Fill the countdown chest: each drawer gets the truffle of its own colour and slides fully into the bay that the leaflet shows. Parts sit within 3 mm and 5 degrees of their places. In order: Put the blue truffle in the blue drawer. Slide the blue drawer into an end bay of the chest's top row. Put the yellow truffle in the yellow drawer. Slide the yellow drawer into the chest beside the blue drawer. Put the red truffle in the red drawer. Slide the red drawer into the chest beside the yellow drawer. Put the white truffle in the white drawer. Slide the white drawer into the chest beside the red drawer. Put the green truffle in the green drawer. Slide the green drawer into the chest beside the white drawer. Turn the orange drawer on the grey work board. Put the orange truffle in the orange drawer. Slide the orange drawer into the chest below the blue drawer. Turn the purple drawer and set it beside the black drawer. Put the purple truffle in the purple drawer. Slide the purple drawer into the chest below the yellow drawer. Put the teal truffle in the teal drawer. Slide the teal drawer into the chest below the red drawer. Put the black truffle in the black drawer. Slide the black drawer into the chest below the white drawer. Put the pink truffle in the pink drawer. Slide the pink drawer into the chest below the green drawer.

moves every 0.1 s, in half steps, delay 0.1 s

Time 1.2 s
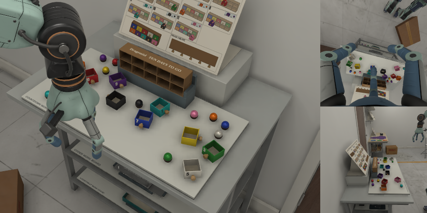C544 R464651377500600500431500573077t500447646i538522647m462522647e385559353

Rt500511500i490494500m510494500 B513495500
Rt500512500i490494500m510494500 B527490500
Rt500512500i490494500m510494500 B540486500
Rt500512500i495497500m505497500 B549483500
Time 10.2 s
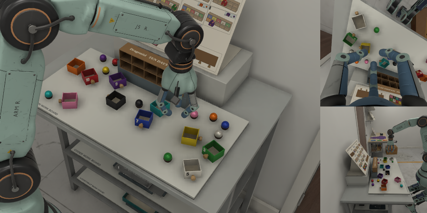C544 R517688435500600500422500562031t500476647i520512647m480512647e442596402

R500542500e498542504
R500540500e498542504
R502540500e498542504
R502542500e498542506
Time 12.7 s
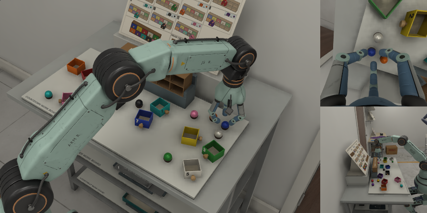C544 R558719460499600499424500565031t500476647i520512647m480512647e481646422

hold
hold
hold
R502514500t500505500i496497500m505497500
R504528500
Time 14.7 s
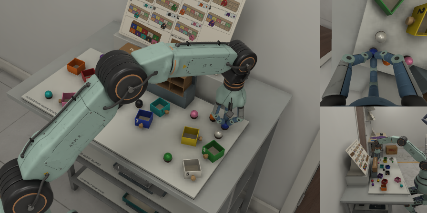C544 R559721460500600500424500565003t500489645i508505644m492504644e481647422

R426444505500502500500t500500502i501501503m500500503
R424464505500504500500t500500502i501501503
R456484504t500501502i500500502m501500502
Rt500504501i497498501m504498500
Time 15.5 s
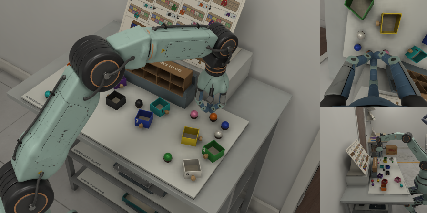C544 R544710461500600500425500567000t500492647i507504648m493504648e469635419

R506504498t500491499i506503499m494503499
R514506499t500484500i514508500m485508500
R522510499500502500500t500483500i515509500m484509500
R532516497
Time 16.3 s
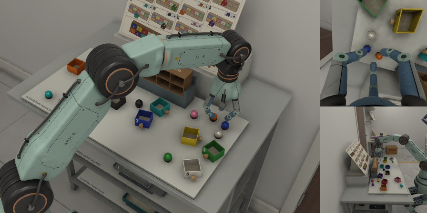C544 R554715460500600500427500568036t500474647i523513646m477513647e477642421

R524522497
R514518499
R506512500
hold
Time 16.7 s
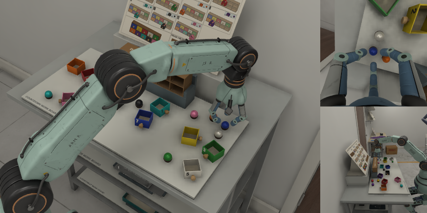C544 R559719460500600500427500569037t500474646i523513646m477513647e481646422

R500502500
R500500500500502500500
hold
hold
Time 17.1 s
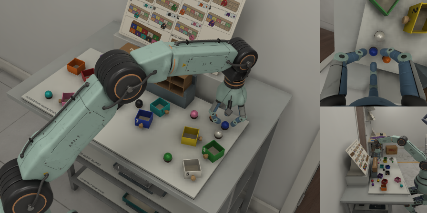C544 R559720460500600500428500569037t500474646i523513646m477513647e481647422

R500520500t500505500i496498500m505498500
R502538502
R502532502t500505500m505498500
R500518500t500505500i496498500m504497500
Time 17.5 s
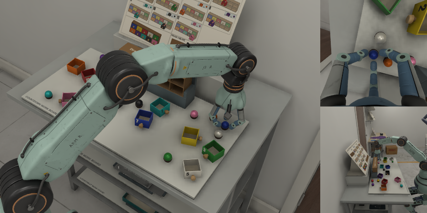C544 R559725460499600500428500569029t500478647i520512646m481511647e482648422

Rt500505500i496498500m504497500
R500502500t500505500i496498500m504497500
Rt500501499i499499499m502499499
Rt500504497i495497497m506496496
Rt500507496i491494495m510494494
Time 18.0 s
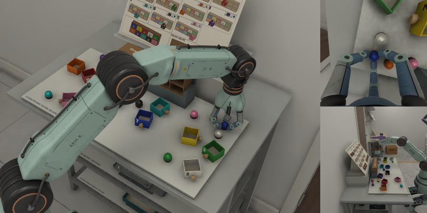C544 R559726460500600500428500569023t500481647i518510647m483510647e482648422

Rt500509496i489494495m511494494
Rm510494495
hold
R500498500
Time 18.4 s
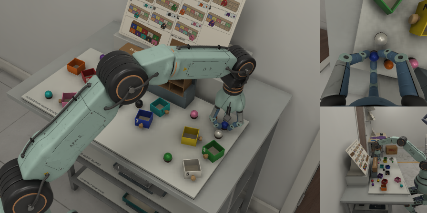C544 R559726460500600500428500569021t500482646i517510646m485509646e482648422

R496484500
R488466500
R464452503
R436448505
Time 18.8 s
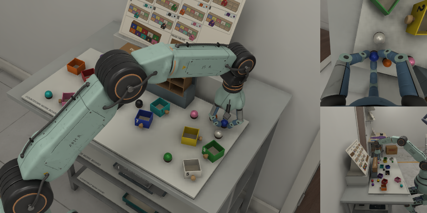C544 R558723460500600500428500569020t500482646i517510646m485509646e481646422

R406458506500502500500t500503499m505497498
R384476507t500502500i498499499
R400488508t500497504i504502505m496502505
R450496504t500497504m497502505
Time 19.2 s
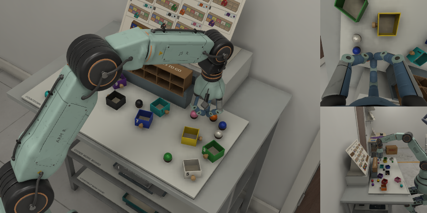C544 R542715461500600500428500570001t500490643i508505642m494503642e465633418

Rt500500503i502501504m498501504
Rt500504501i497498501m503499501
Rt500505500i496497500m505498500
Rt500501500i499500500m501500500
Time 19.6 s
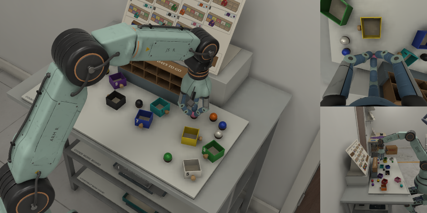C544 R532714462500600500428500570006t500489647i511506647m491505647e460630417

R508502498t500484500i512507500m486508500
R522502499t500483500i514509500m484509500
R546506496t500486500i512507500
R572510495m493504500
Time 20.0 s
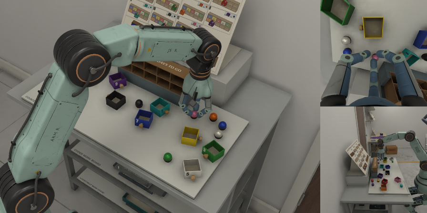C544 R534714462500600500428500570023t500479647i517510647m484510647e462631418

R584516493500498500500
R584520493
R566522495
R540522496
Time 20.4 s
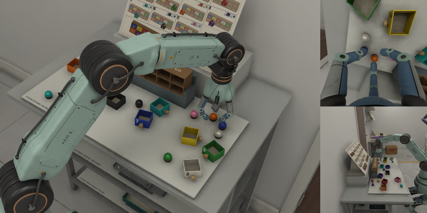C544 R551717460499600500428499569036t500474647i523513647m477514647e475641421

R518514499
hold
hold
hold
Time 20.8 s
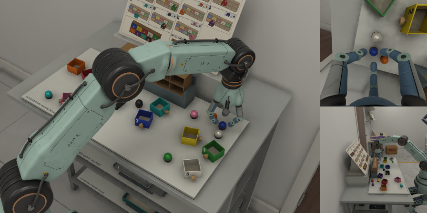C544 R557720460499600500428499569037t500474647i523513647m477514647e480645422

hold
R500518500t500506500i495497500m505497500
R500536500
R500532500t500506500i495497500m505497500
R500518500t500506500i495497500m505497500
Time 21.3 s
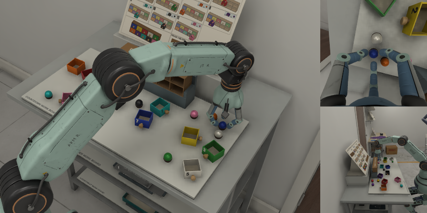C544 R557724460500600500428500569029t500478647i520512647m480512647e480646422

Rt500506500i495497500m505497500
Rt500502499i499499499m501499499
Rt500504497i495497497m505497497
Rt500508496i490494495m510494495
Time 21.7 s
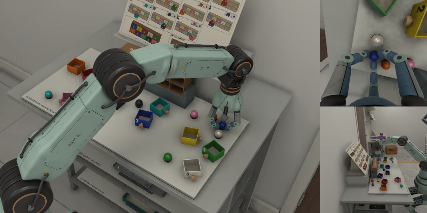C544 R557726460500600500428500569023t500482647i517510647m483510647e481646422

Rt500510496i488493494m512493494
hold
hold
R496484500
R488468500
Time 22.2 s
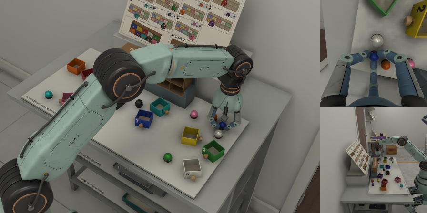C544 R557726460500600500428500569020t500483647i516510647m484510647e481646422

R466452503
R438448506
R408458506
R388474509500502500500
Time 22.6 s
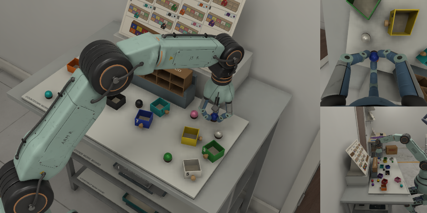C544 R547716461500600500428500569020t500483647i516510647m484510647e473639420

R378488509
R376496509500502502500
R378500509500502502500
R380502509500502502500
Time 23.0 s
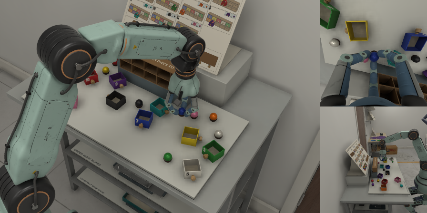C544 R523714462501600500429500570020t500483647i516510647m484510647e454626415

R384508509500502502500
R396514510500502502500
R428520507
R462522502
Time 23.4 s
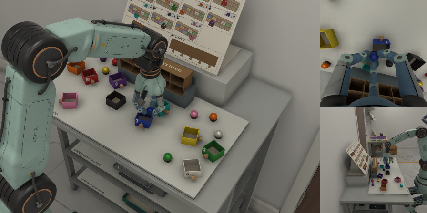C544 R496716464501600500430501571020t500483647i516510647m484510647e440620407

R486514501
hold
hold
hold
hold
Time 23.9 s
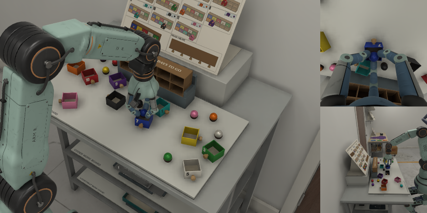C544 R493718464500600500430500571020t500483647i516510647m484510647e439619406

R502508500
R502514500
hold
hold
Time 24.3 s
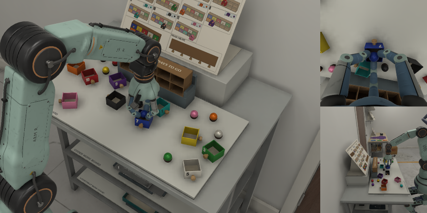C544 R493720464500600500430500571020t500483647i516510647m484510647e440619407

hold
Rt500504498i494496497m506497497
Rt500499500i499500500m501500500
Rt500498500i502501500m498501500
Rt500496500i504502500m496502500
hold
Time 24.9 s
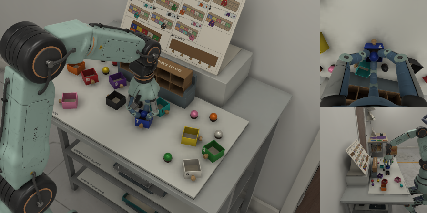C544 R493720464500600500430500571024t500481647i518510647m482511647e440619407

Rt500497500i502501500m498501500
hold
Rt500498500i501501500
Rt500498500
Rt500498500
R500502500
hold
Ri501501501
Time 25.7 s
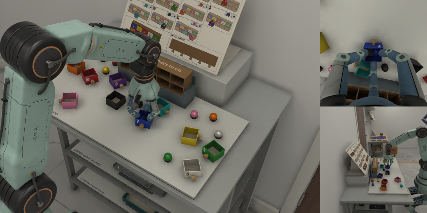C544 R493720464500600500430500571030t500477646i520511646m480512647e440619407

hold
Rt500499501
R500496500t500504500i496498500m504497500
R500490500500496500500
R498484500500488500500t500505500i495497500m505497500
R496484500500478500500t500505500i496497500m505497500
R494492500500468500500t500505500i496497500m505497500
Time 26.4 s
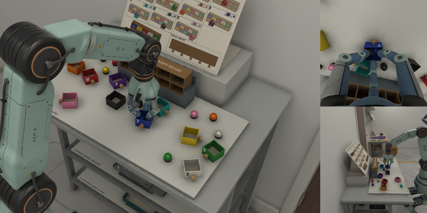C544 R493718464500600500427500568022t500481646i516510647m484509647e439619406

R492500500500460500500t500505500i495497500m505497500
R492506500500466500500t500505500i495497500m505497500
R496512498500480500500t500505500
R498512498500490500500t500503498i495497497m505497497
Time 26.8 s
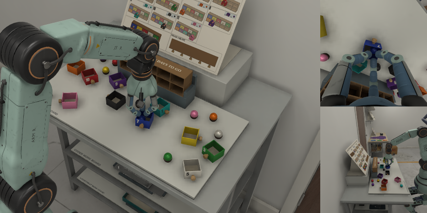C544 R492718464500600500412500548009t500487647i511506647m489506647e438619405

R500506500500496500500t500501500i499500499m501499499
hold
Rt500500501i501501501m499501501
hold
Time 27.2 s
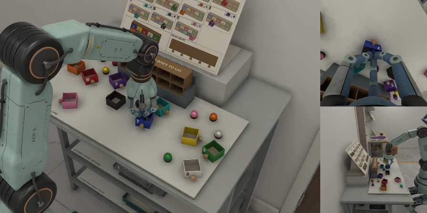C544 R491719464500600500410500543003t500490646i508505646m492504646e439619405

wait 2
R500510500
R498518500
R498514500
hold
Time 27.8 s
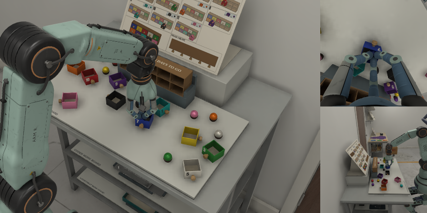C544 R491721464500600500410500544004t500490647i509505646m491505646e439619406

R504502498
R508502500
R510502500
R510502500i500499501
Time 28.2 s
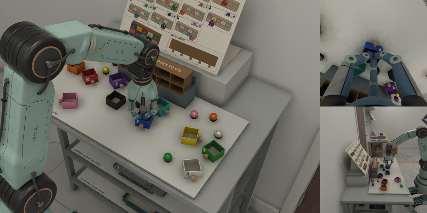C544 R492722464500600500410500544004t500490647i508506646m491505646e440619406

R508502500
R504500500
R500488500i501499500
R500478500
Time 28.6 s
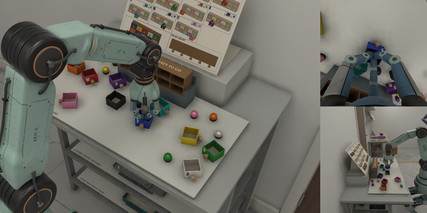C544 R494722464500600500410500544004t500490647i508505647m491505646e440620407

R500482500
Ri500501500
hold
hold
R500494500t500488500i510506500m490506500
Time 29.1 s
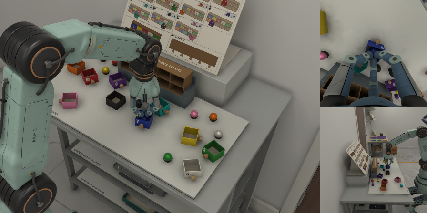C544 R494718464500600500410500544004t500490647i509505647m491505646e439619406

R500490500500502500500t500486500i512507500m487507500
R498490496502512498500t500488500i511506500
R496494492508526498500
R495496484516548499500
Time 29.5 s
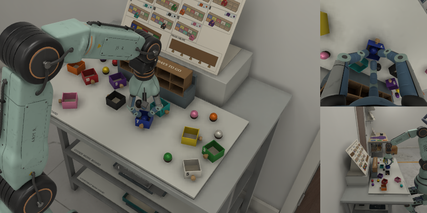C544 R493717463500600501412500547028t500477647i519511647m481511646e438619405

R495496478522568501500
R493494474526578503500
R491494474528582507500
R491496472530582511500
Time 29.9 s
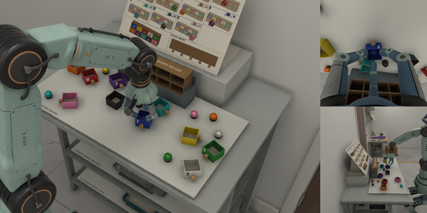C544 R492716459504599515443490581033t500475647i521512647m479512647e431616398

R491500472529580513500
R491512474529576517500
R493522478527568517500
R497528486518544513500
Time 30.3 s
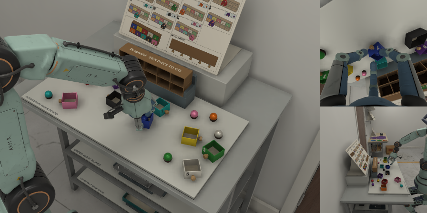C544 R490716454509594533502466594033t500475647i521512647m478512647e421615392

R498530492508520506500
R500520496504508502500
hold
hold
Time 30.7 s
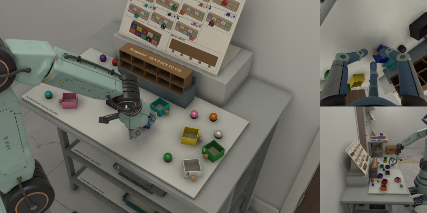C544 R490722452511591539525459588033t500475647i521512647m478512647e420615393

hold
hold
R500514508t500505500i495497500m504498500
R501524514
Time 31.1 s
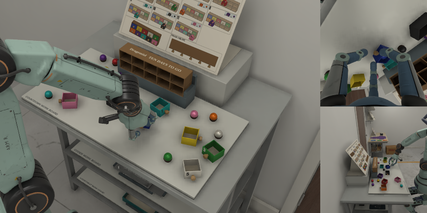C544 R490722452511591540525459588033t500475647i521512647m478512647e420615393

R502522510t500505500i495497500m504498500
R500516504t500505500i495497500m504498500
R500510504t500505500i495497500m504498500
R502506504t500504500i495497500m504498500
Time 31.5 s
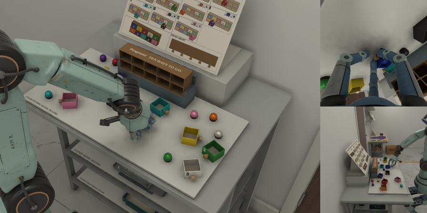C544 R490726454511591539524459588019t500484646i515508647m483509647e424615394

Rt500504501i495497500m504498500
Rt500503501i499500500m505497500
Rt500504500i499500499m500500499
Rt500505500m500501499
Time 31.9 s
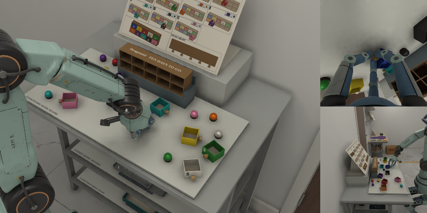C544 R490727454511591540524459588011t500489647i513506648m486507647e425616395

Rt500505500
Rt500505500
Rt500501499i495498498m504498499
Rt500503497i491496496m508496497
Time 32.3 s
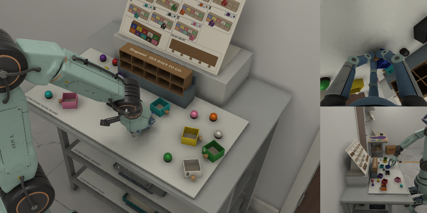C544 R490727454511591540524459588008t500494647i513507647m485508647e425616395

Rt500505496i489494494m510494495
hold
R500500500t500502499i492497496m508497496
R500496500
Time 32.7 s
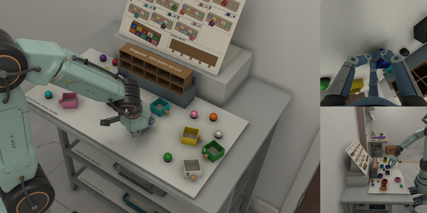C544 R490727454511591540524459588005t500495645i511505646m486507646e425616395

R500488500
R498478500
R496466504
R489448516500504500500
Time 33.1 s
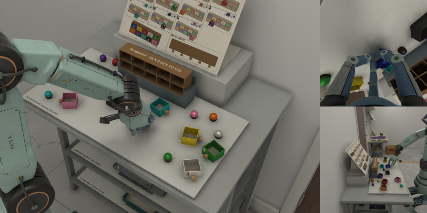C544 R490724454511591539524459588006t500495645i511505646m486507646e423615394

R479434531500506502500
R464436551502510500500
R451448568502516500500
R441464580504518500500
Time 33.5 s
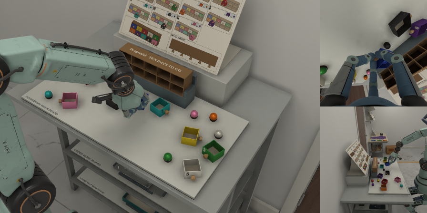C544 R486712461513591539529459587006t500495645i511505646m486507646e418615387

R436474590504520500500t500503498i491497496m509497496
R434482593504520502500t500504498i490496495m510496495
R436488598504520502500t500505497i488496494m511496494
R446490594504520500500
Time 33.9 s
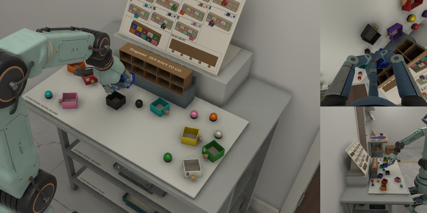C544 R471705482520591537542458580005t500495645i511505646m486507646e426615383

R458492590504516500500m511496495
R479496567504510500500t500504498
R498498540
R503498518502502502500t500502499i490497495m510497496
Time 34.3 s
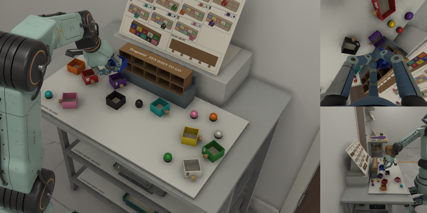C544 R464704499525590536550456575005t500495645i511505646m486507646e434616395

Rt500501499i492498496m508498496
hold
hold
Rm508498497
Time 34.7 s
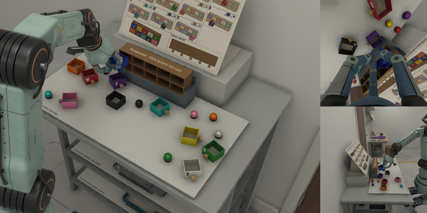C544 R464703500525590536550456574006t500495645i511505646m486507646e434617397

hold
Ri491498496
hold
R502500502
R508500506502502498500
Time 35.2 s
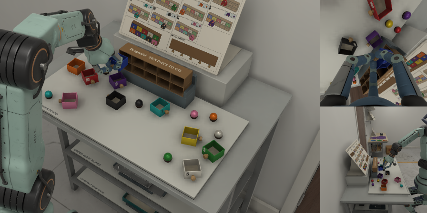C544 R464703500524590537550456574006t500495645i511505646m486507646e434617397

R512502512502504496500m509498496
R515502521502504498500
R521500529
R525500535t500501500
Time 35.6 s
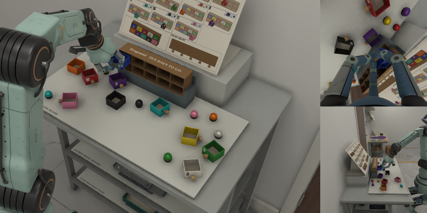C544 R466704502526589537551454573006t500495645i511505646m486507646e435617399

R525502537
R521502533
R515500525
R510500512
